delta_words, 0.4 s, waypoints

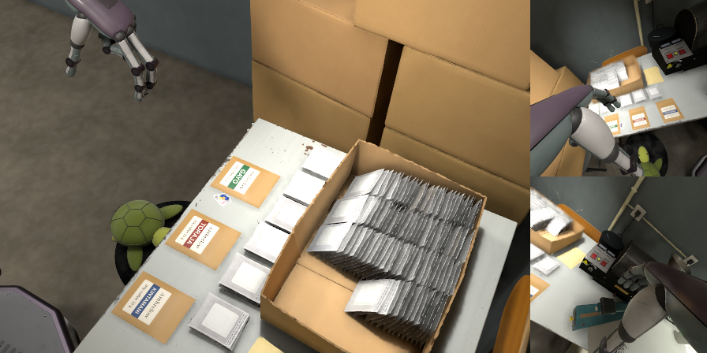R -374 591 228, 0 100 0, 87 0 -49, 114, tips 15 -24 137, 21 109 141, 4 109 141, -13 110 136, -28 111 118. L -264 584 651, -18 97 -15, -95 -13 28, 107, tips 15 16 140, 24 -106 141, 6 -106 140, -9 -32 70, -22 -32 62. Camera 951, -1 79 61, 100 1 0

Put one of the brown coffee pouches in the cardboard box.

R right 0 tipaway 0 L right 52 down 72 near 4 tipnear 12 ccw 35 tipleft 22 close 11t500496500i500508500m500509500r501500501l500500500
